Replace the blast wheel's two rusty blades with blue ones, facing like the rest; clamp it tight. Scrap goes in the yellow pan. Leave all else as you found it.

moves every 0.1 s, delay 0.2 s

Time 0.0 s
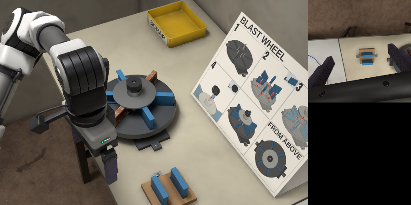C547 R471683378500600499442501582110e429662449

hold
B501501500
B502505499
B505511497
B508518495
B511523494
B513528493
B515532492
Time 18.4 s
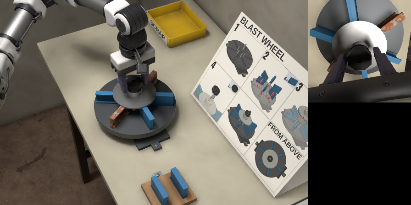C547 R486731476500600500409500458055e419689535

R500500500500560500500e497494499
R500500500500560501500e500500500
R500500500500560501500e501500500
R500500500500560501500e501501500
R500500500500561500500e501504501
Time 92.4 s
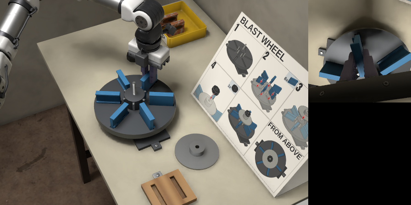C547 R496741492500600500583500444015e415682534

R499505500
R499505499
R500505500
R500505500
R500503500
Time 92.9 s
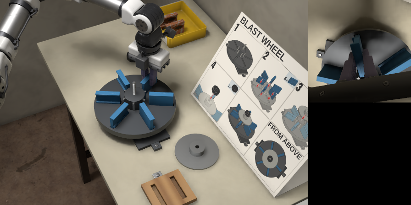C547 R496744492500600500583500444015e416683534

R500501500
hold
hold
R500499500
hold
hold
hold
R500500500500500500519
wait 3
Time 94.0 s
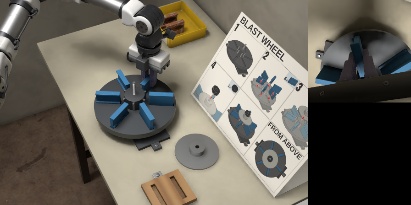C547 R496745492500600500583500444015e416683534

hold
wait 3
R500495500
R500489499
R501478498
R503471495501499500530
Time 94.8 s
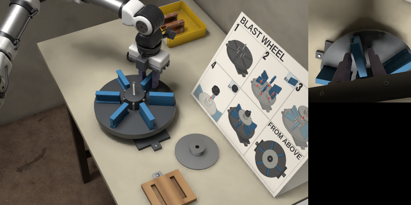C547 R496745492500600500583500444034e416683534

R509472486501498500500e514498494
R516481475500496500500e526506492
R524493464500495500500e536504486
R529501456500494500500e542499479
R530504452500493500500
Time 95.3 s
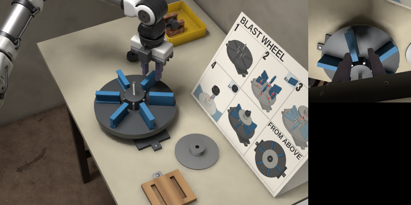C547 R501733485500600500585500447036e424681530

R531505451500492499500
R531506452500493499500
R530509453500493499500
R529516456500493500500
R527524459500493500500
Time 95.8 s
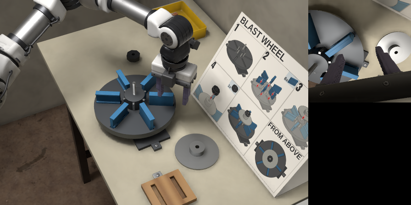C547 R516735462500600500591500458064e446680515

R524530464500493499500
R520532469500494499500
R515525477499496499500
R510517485499497500500
R505508493
